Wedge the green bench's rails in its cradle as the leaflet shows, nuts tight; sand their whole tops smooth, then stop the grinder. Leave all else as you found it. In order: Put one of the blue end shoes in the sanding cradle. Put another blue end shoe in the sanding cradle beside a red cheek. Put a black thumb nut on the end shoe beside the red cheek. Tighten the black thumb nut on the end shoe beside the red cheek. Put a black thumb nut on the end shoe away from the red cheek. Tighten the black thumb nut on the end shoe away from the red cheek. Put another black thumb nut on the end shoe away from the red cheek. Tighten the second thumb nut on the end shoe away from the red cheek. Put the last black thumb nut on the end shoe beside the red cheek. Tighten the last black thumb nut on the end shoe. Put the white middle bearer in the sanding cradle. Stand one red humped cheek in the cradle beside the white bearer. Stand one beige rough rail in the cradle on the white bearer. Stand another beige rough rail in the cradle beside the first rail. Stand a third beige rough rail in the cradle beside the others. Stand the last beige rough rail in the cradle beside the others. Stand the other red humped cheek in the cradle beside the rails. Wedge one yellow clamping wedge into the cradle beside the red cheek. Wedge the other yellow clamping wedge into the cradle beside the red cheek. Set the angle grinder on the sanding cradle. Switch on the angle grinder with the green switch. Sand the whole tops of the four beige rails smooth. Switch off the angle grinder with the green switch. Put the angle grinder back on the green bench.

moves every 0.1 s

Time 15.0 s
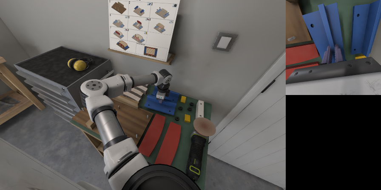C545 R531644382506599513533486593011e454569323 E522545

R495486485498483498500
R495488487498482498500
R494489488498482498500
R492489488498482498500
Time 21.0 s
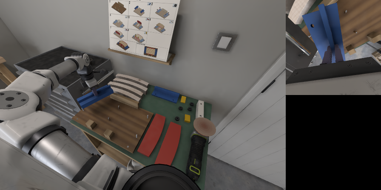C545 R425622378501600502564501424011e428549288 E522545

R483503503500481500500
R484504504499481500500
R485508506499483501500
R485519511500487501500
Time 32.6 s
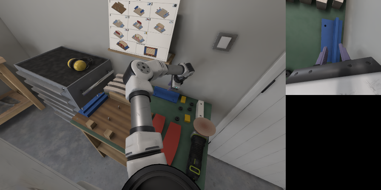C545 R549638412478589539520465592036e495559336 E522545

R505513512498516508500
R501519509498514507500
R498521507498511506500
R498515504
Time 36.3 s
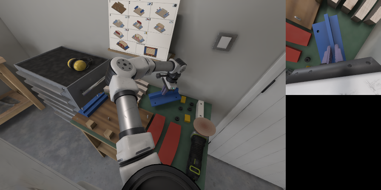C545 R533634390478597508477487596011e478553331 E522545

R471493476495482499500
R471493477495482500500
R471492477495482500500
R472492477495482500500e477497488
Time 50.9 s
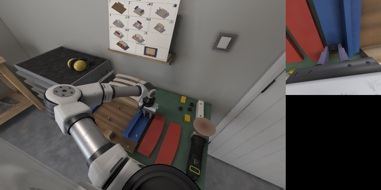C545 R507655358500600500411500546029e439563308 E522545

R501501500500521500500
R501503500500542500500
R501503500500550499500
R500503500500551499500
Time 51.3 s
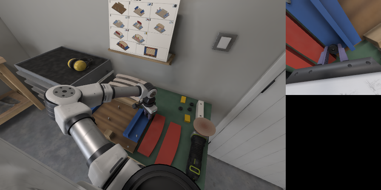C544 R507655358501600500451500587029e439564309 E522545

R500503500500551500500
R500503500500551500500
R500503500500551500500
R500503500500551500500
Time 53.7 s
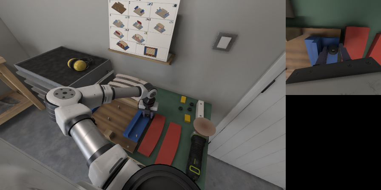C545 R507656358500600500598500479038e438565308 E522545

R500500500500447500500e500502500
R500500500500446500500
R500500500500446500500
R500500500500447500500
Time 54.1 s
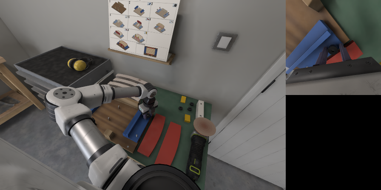C545 R507655358500600500577500564038e438565308 E522545

R500500500500447500500
R500500500500446500500
R500500500500446500500
R500500500500447500500
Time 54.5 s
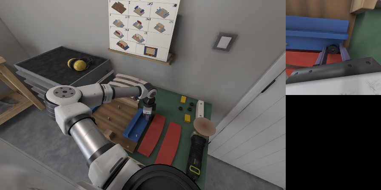C545 R507655358500600500508500600038e439564309 E522545

R500500500500447500500e498502499
R500500500500447500500
R500500500500446500500
R500500500500446500500
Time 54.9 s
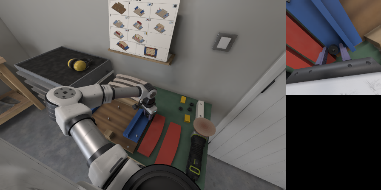C545 R507656358501600500434500575038e438565309 E522545

R500500500500447500500
R500500500500447500500
R500500500500446500500
R500500500500446500500
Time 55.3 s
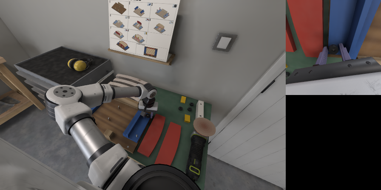C545 R507656358501600500401501515038e439564309 E522545

R500500500500447500500
R500500500500447500500
R500500500500446500500
R500500500500446500500
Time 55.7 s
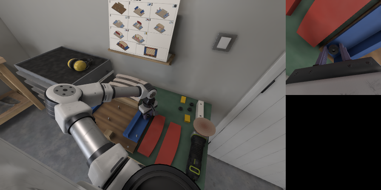C545 R507656358501600500427501431038e439563309 E522545

R500500500500447500500
R500500500500447500500
R500500500500447500500
R500500500500450500500
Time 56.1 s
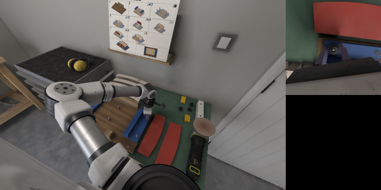C545 R507656358500600501488501401038e440561309 E522545

R500500500500468500500
hold
hold
R500500500
R500500500500500500480
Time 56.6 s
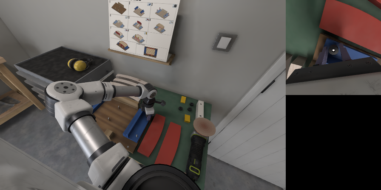C545 R507656358500600501516501401038e440560309 E522545

hold
hold
hold
R500500500500504500500
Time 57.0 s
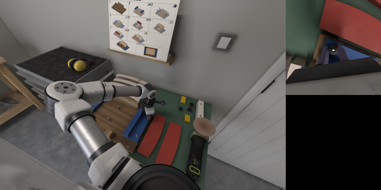C545 R507656358500600501516501401029e440560309 E522545

R500500500500522500500
R500500500500542500500
R500500500500552500500e498506499
R500500500500553500500
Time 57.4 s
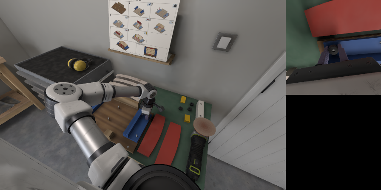C545 R507656358501600501465501406029e439561309 E522545

R500500500500553500500
R500500501500554500500
R500500501500554500500
R500500501500554500500
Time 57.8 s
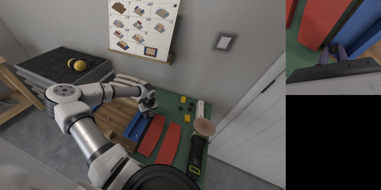C544 R507656358501600500405501469029e439562309 E522545

R500500501500554500500
R501500501500553500500
R501500501501553500500
R501500501501554500500
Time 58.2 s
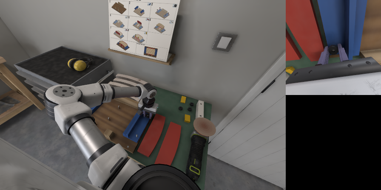C545 R507656358501600500412501547029e439563308 E522545

R501500501500554500500e499505500
R501500501500554500500
R501500501501554500500
R501500501501553500500
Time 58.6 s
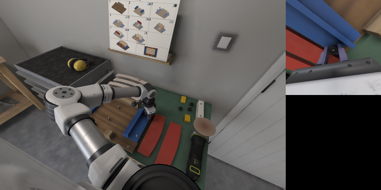C545 R507656358501600500473500596029e438564308 E522545

R501500501501553500500
R502500501500554500500
R502500500500554500500
R502500500501554500500
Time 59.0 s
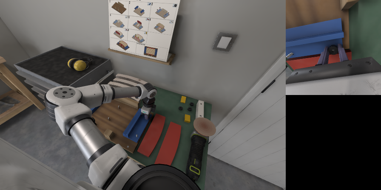C545 R507656358500600500550500587029e438565308 E522545

R501500500500554500500
R501500500500554499500
R501500500500553499500
R501500500500553500500
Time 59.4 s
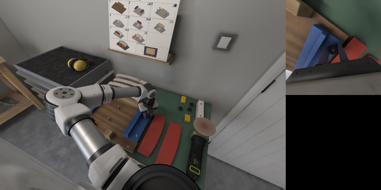C545 R507656358500600500597500525029e438565308 E522545

R501500500500554500500
R501500500500554500500
R501500500500554500500e498505499
R501500500500550500510
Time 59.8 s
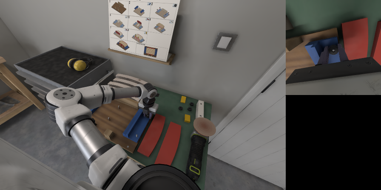C545 R507656358500600500585500448029e438566308 E522545

R501500500500531500509
R501500500500511500500
hold
R500501500500496500500
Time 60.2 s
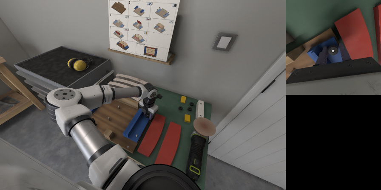C545 R507656358500600500574500433038e438566308 E522545

R499500500500478500500
R499500500500458500500
R500500500500448500500
R500500499500446500500
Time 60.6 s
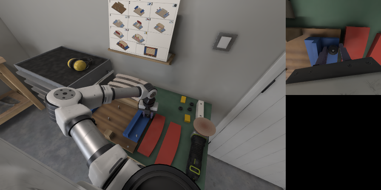C545 R507656358500600500599500489038e438566308 E522545

R500500500500446500500
R500500500500447500500
R500500500500447500500
R500500500500446500500
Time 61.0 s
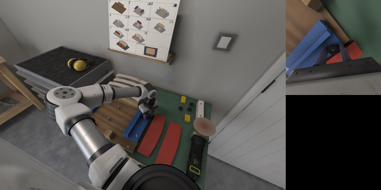C545 R507656358500600500577500563038e438565308 E522545

R500500500500446499500
R500500500500447500500
R500500500500447500500e500500500
R500500500500446500500
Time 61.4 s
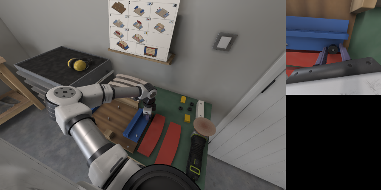C545 R507656358500600500518500598038e438564309 E522545

R500500500500446500500
R500500500500447500500
R500500500500447500500
R500500500500447500500
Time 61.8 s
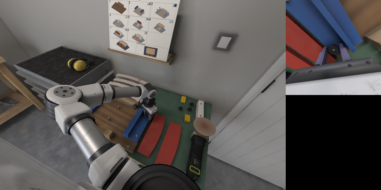C545 R507656358500600500434500575038e439564309 E522545

R500500500500446500500e500500500
R500500500500446500500
R500500500500447500500
R500500500500447500500
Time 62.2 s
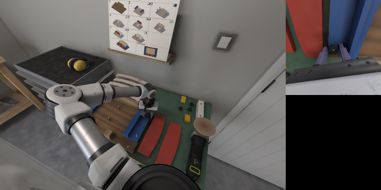C545 R507656358501600500400501505038e439563309 E522545

R500500500500446500500
R500500500500446500500
R500500500500447500500e501501501
R500500500500447500500
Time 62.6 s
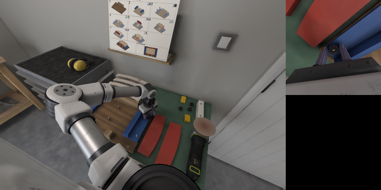C545 R507656358501600500427501432038e439563309 E522545

R500500500500446500500
R500500500500446500500
R500500500500447500500
R500500500500451500500
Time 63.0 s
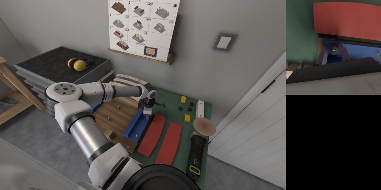C545 R507656358501600500488501401038e440562309 E522545

R500500500500469500500
R500500500500488500500
hold
hold
R500500500500501500480
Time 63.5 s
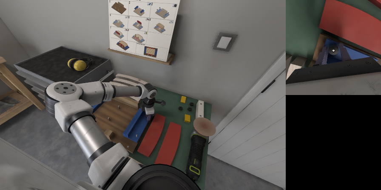C545 R507656358500600501516500401038e440561309 E522545

hold
hold
hold
hold
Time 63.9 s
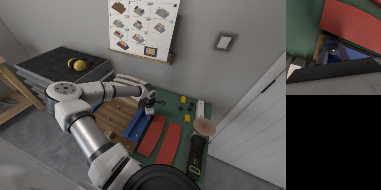C545 R507656358500600500516500401029e440561309 E522545

hold
R500500500500503500500
R500500500500522500500
R500500500500542500500
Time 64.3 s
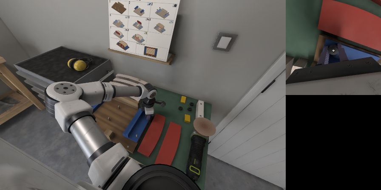C545 R507656358500600500502500400029e440561309 E522545

R500500500500552500500
R500500500500553500500
R500500501500553500500e497507499
R500500501500554500500
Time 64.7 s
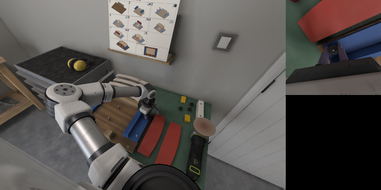C545 R507656358501600500431501427029e439563309 E522545

R500500501500554500500
R500500501500554500500
R501500501500554500500
R501500501500553500500
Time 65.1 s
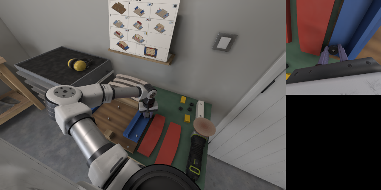C544 R507656358501600500400501500029e439564309 E522545

R501500501500553500500
R501500501501554500500
R501500501501554500500
R501500501500554500500
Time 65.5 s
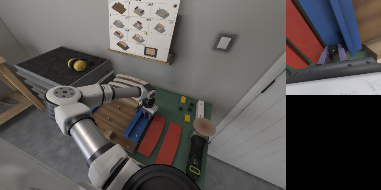C545 R507656358501600500423500564029e438564308 E522545

R501500501500554500500
R501500501501554500500
R502500501501554500500e498505499
R502500500500553500500
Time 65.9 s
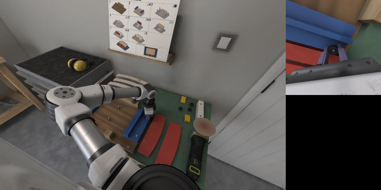C545 R507656358500600500503500600029e438565308 E522545

R502500500500553500500
R502500500501554500500
R502500500500554500500
R502500500500554500500
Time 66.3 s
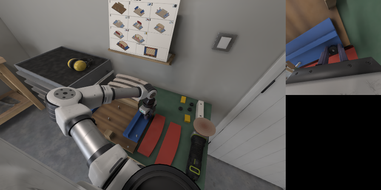C545 R507656358500600500566500575029e438566309 E522545

R501500500500554499500
R501500500500554499500
R501500500500553500500
R501500500500553500500
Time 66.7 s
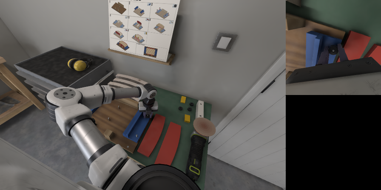C545 R507656358500600500600500494029e438566308 E522545

R501500500500554500500
R501500500500550500510e497504498
R501500500500532500500
hold
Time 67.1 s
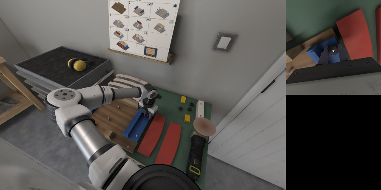C545 R507656358500600500575500434029e438567308 E522545

hold
hold
hold
R499500500500496500500
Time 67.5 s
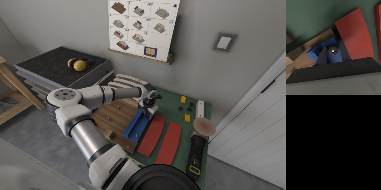C545 R507656358500600500574500433039e438567308 E522545

R499500500500478500500
R500500500500458500500
R500500500500448500500
R500500500500447500500
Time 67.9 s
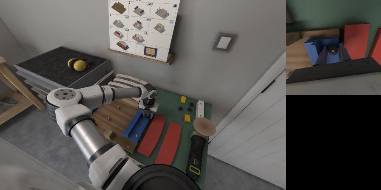C545 R507656358500600500598500478039e438566308 E522545

R500500499500447499500
R500500500500447499500
R500500500500446500500
R500500500500446500500
